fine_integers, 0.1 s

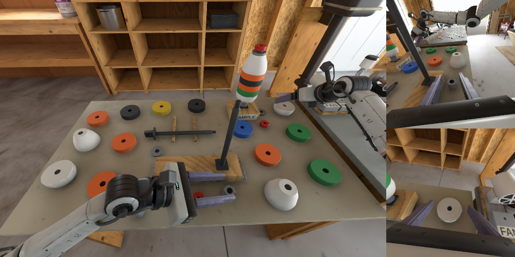R 720 -444 78, 72 3 -70, 4 -100 0, 108. L 322 -87 72, 23 -88 -42, -97 -26 0, 52. Base. Head 0 46. Camera 150 0 490, 69 0 -72, 0 -100 0
72022,-44369,7834,-28772,-544,-12147,10836,32187,-8692,7249,17530,-13462,11157,5176,0,0,0,14,8097

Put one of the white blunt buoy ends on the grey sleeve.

72017,-44361,7837,-28769,-558,-12154,10837,32311,-9390,5127,17534,-13461,11141,5176,-4,0,0,9,8096
